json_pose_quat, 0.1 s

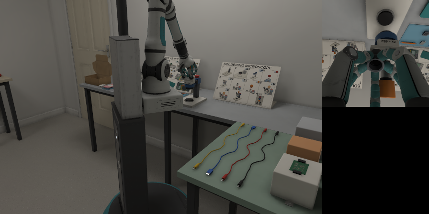R 402 344 989, 44 29 -85, 16 90 39, 27, tips 0 -19 145, 19 -6 145, 13 18 145, -14 18 145, -21 -6 145. Base. Camera -275 -1143 1336, 28 90 -34, 95 -30 -2
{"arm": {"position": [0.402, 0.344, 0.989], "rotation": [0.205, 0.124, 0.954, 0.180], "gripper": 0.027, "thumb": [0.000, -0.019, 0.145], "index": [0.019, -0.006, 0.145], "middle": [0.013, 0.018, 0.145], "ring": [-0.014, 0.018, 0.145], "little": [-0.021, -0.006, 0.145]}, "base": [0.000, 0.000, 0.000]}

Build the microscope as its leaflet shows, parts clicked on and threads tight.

{"arm": {"position": [0.406, 0.346, 0.977], "rotation": [0.203, 0.124, 0.955, 0.176], "gripper": 0.023, "thumb": [0.000, 0.014, 0.120], "index": [-0.023, 0.007, 0.106], "middle": [-0.013, -0.019, 0.105], "ring": [0.014, -0.017, 0.107], "little": [0.022, 0.007, 0.106]}}
